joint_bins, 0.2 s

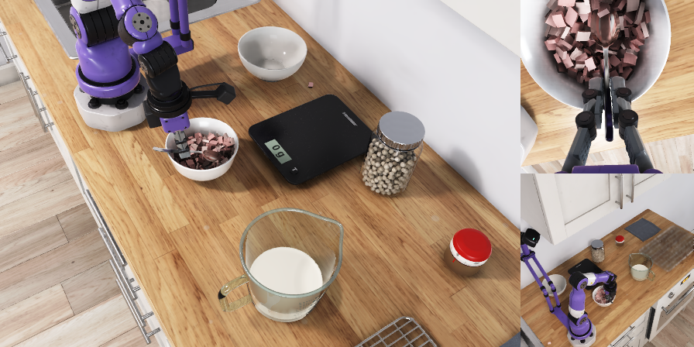R joints -2 4 130 -10 46 116, 232 43 74, -1 13 -99, 96 -29 -5, 6. Camera 813 -199 770, -51 37 -78, 53 85 5

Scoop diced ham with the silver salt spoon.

161 127 136 93 117 118 0
